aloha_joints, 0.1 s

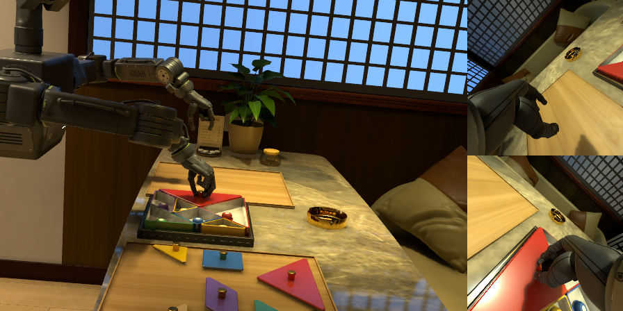R joints 85 -2 -103 91 44 -79 103, 489 138 61, 3 6 -100, 100 1 3, 11, tips 13 26 104, 20 49 106, 5 50 105, -9 36 47, -18 35 43. L joints 114 91 -108 123 69 -60 37, 471 381 201, 10 0 -99, -99 0 -10, 25, tips 12 -13 104, 13 -66 105, 5 -37 62, -8 -34 55, -18 -33 50. Torso joints 627. Base. Camera 504 -1380 539, 4 97 -23, 99 -2 10
[1.997, 1.595, -1.883, 2.140, 1.196, -1.045, 0.649, 0.31, 0.012, -0.013, 0.104, 0.013, -0.066, 0.105, 0.005, -0.037, 0.062, -0.008, -0.034, 0.055, -0.018, -0.033, 0.050, 1.476, -0.028, -1.798, 1.586, 0.774, -1.383, 1.796, 0.13, 0.013, 0.026, 0.104, 0.020, 0.049, 0.106, 0.005, 0.050, 0.105, -0.009, 0.036, 0.047, -0.018, 0.035, 0.043, 0.627, 0.000, 0.000, 0.000]

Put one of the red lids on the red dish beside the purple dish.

[1.997, 1.594, -1.882, 2.139, 1.197, -1.046, 0.648, 0.31, 0.013, -0.014, 0.104, 0.013, -0.066, 0.105, 0.005, -0.037, 0.062, -0.008, -0.034, 0.055, -0.018, -0.033, 0.050, 1.473, -0.027, -1.798, 1.586, 0.770, -1.383, 1.795, 0.24, 0.013, 0.020, 0.104, 0.020, 0.055, 0.106, 0.005, 0.057, 0.105, -0.009, 0.036, 0.047, -0.018, 0.035, 0.044, 0.627, 0.000, 0.000, 0.000]
